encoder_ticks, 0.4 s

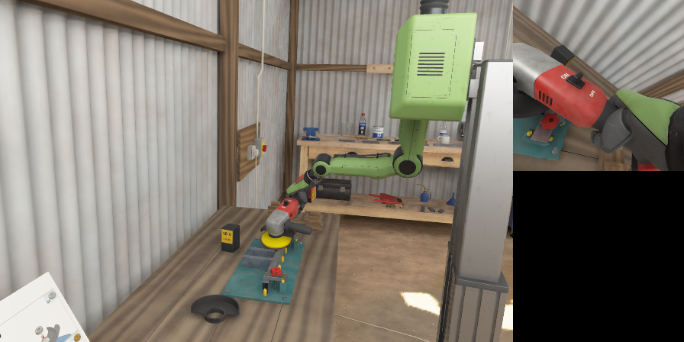R joints -4 18 92 -53 11, 458 -323 930, -4 -20 -98, 99 -14 -1, 0, tips 17 38 121, 20 58 122, 5 48 122, -12 58 120. Torso joints 948. Base. Camera 70 1144 1405, 35 -91 -21, -93 -36 2
2000,2256,3091,1445,2175,0,17,38,121,20,58,122,5,48,122,-12,58,120,948,0,0,2048

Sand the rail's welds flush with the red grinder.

1997,2254,3100,1440,2177,0,17,57,114,20,50,120,5,47,122,-12,56,120,948,0,0,2048
